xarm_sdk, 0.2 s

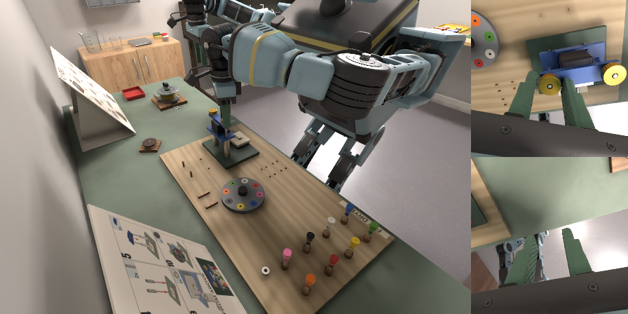R 402 -310 232, 0 0 -100, -7 -100 0, 32. L 496 -9 163, 1 0 -100, -40 -92 -1, 31. Base. Camera 801 510 522, -42 -65 -64, -83 56 -3
right.set_servo_cartesian([401.7, -310.3, 231.7, 180.0, 0.0, -4.3])
right.set_gripper_position(245)
left.set_servo_cartesian([495.7, -9.5, 162.9, -179.7, -0.5, -23.7])
left.set_gripper_position(242)
base.move(0.0, 0.0, 0.0)

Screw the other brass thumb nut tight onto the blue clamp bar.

right.set_servo_cartesian([401.8, -310.1, 231.7, 180.0, 0.0, -4.2])
left.set_servo_cartesian([495.5, -9.5, 163.1, -179.9, -0.5, 4.8])
base.move(-0.1, -0.1, 0.0)
